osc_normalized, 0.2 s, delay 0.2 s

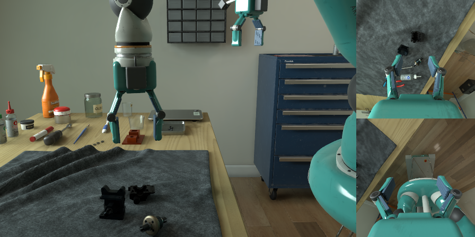R 434 69 298, 0 0 -100, 0 -100 0, 96. L 363 516 147, 1 -1 -100, -54 -84 0, 62. Camera -98 855 313, 70 -67 -23, -69 -72 -1

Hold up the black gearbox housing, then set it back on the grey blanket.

[0.000, 0.000, 0.000, 0.000, 0.000, 0.000, -1.00, 0.019, 0.102, -0.135, -0.007, -0.015, -0.179, -0.29]
